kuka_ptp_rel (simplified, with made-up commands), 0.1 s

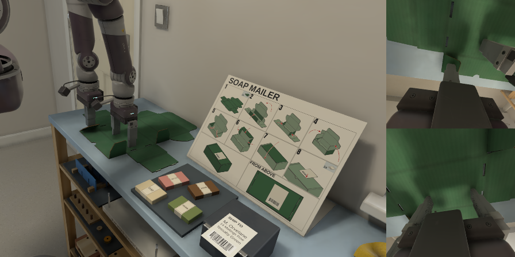R joints -23 60 29 72 0 18 24, 445 -23 15, 0 0 -100, -1 -100 0, 94. L joints -16 48 34 94 0 5 15, 383 97 40, -1 0 -100, -2 -100 0, 0. Torso joints 813. Base. Camera 0 -763 479, 66 62 -43, 72 -69 11

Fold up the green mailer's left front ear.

R: PTP_REL {A1 0.03, A2 0.52, A3 -0.12, A4 -0.44, A5 0.04, A6 0.08, A7 -0.06}
L: PTP_REL {A1 0.62, A2 -2.08, A3 0.05, A4 1.66, A5 0.00, A6 0.33, A7 -0.60}
